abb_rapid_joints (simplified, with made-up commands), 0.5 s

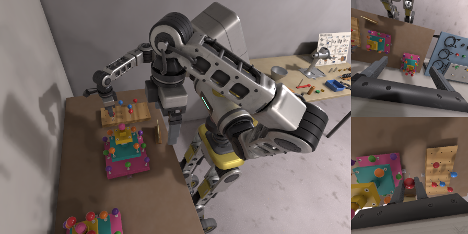R joints 90 48 -92 89 90 -90 -146, 488 -260 216, -3 -3 -100, 13 -99 3, 26. L joints 166 30 -130 78 148 -112 37, 345 209 606, 0 0 -100, 0 100 0, 110. Torso joints 464. Base. Camera 451 530 962, -27 -65 -71, -95 29 9
T_ROB_R: MoveAbsJ [89.8,47.6,-92.1,88.9,89.8,-90.3,-146.4], v10, fine, tool0;
T_ROB_R: g_MoveTo 26.4;
T_ROB_L: MoveAbsJ [165.6,29.6,-130.1,78.5,147.6,-111.7,36.6], v10, fine, tool0;
T_ROB_L: g_MoveTo 110.0;
Set_torso [463.8];
Set_base [0.0,0.0,0.0];

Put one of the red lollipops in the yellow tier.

T_ROB_R: MoveAbsJ [95.8,32.5,-87.8,82.6,94.4,-96.9,-149.2], v300, fine, tool0;
T_ROB_R: g_MoveTo 23.2;
T_ROB_L: MoveAbsJ [165.6,29.6,-130.1,78.4,147.6,-111.8,36.6], v10, fine, tool0;
